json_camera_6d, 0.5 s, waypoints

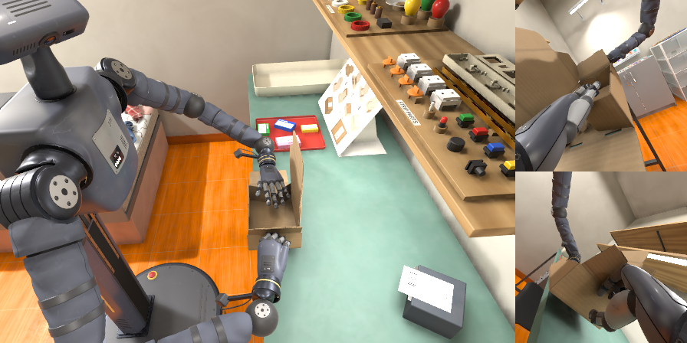R 47 199 853, 30 -4 95, -6 -100 -2, 16, tips 15 22 125, 16 62 124, 7 44 74, -10 40 66, -21 39 59. L 29 112 1073, 0 99 10, -18 -10 98, 27, tips 54 -105 74, 27 -144 97, 4 -150 106, -18 -145 97, -41 -127 79. Base. Camera 1664, -4 -73 -68
{"right": {"position": [0.047, 0.199, 0.853], "rotation": [-0.951, 0.050, 0.306, -0.060, -0.998, -0.023], "gripper": 0.016, "thumb": [0.015, 0.022, 0.125], "index": [0.016, 0.062, 0.124], "middle": [0.007, 0.044, 0.074], "ring": [-0.010, 0.040, 0.066], "little": [-0.021, 0.039, 0.059]}, "left": {"position": [0.029, 0.112, 1.073], "rotation": [-0.984, 0.014, -0.176, -0.177, -0.104, 0.979], "gripper": 0.027, "thumb": [0.054, -0.105, 0.074], "index": [0.027, -0.144, 0.097], "middle": [0.004, -0.150, 0.106], "ring": [-0.018, -0.145, 0.097], "little": [-0.041, -0.127, 0.079]}, "base": [0.000, 0.000, 0.000]}

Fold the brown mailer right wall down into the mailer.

{"right": {"position": [0.048, 0.198, 0.885], "rotation": [-0.945, 0.151, 0.289, -0.062, -0.953, 0.295], "gripper": 0.026, "thumb": [0.015, 0.022, 0.125], "index": [0.014, 0.084, 0.126], "middle": [0.006, 0.044, 0.074], "ring": [-0.010, 0.040, 0.066], "little": [-0.021, 0.039, 0.060]}, "left": {"position": [0.029, 0.118, 1.077], "rotation": [-0.981, -0.010, -0.192, -0.190, -0.121, 0.974], "gripper": 0.028, "thumb": [0.057, -0.103, 0.075], "index": [0.027, -0.143, 0.097], "middle": [0.004, -0.153, 0.102], "ring": [-0.018, -0.145, 0.097], "little": [-0.042, -0.127, 0.078]}, "base": [0.000, 0.000, 0.001]}
